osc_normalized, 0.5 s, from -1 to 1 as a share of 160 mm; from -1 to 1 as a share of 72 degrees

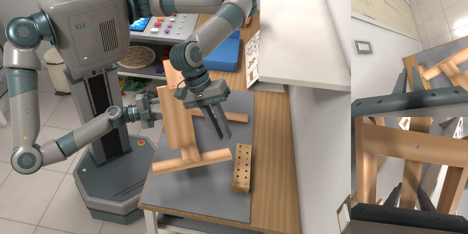R 439 174 1029, 42 90 12, -37 4 93, 50. L 733 129 1156, 49 19 -85, -69 -51 -52, 17. Base. Camera 1152 -303 1818, -60 38 -71, 54 84 -1

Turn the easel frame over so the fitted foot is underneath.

[-0.040, 0.028, -0.373, 0.011, 0.179, -0.021, 0.38, 0.292, -0.076, -0.647, -0.109, 0.199, 0.074, 0.73, 0.000, 0.000, 0.000]
